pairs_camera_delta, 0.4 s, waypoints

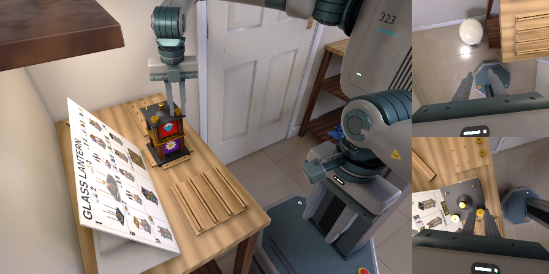R -87 -82 763, 1 75 66, 99 -9 9, 22. L 227 172 486, 1 75 66, -50 -57 65, 46. Base. Camera 630, -1 -75 -66

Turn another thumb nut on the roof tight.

R: position x=+0 y=+0 z=+0 rotation rx=-0.2 ry=-20.4 rz=-18.0 grip=+15 | L: position x=+0 y=+0 z=+0 | base forward=+0 left=+0 turn_left=+0.0
